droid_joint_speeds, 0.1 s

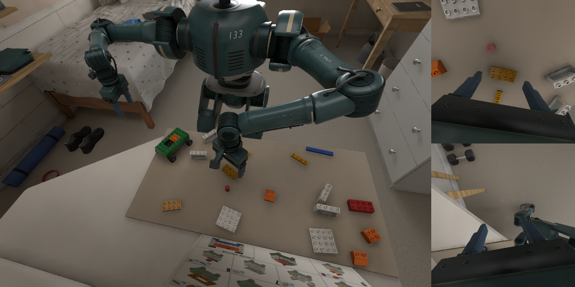R joints 127 94 -123 134 -89 95 122, 292 -360 130, 0 0 -100, -99 -14 0, 70. L joints 97 35 -110 112 -90 73 50, 403 118 54, 0 0 -100, -44 -90 0, 88. Torso joints 307. Base. Camera 744 225 653, -56 -25 -79, -32 95 -7

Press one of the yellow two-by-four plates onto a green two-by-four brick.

[0.00, 0.00, 0.00, 0.00, 0.00, 0.00, 0.00, 0.36, 0.00, 0.00, 0.00, 0.00, 0.00, 0.00, 0.00, 0.20, 0.000, 0.000, 0.000, 0.00]
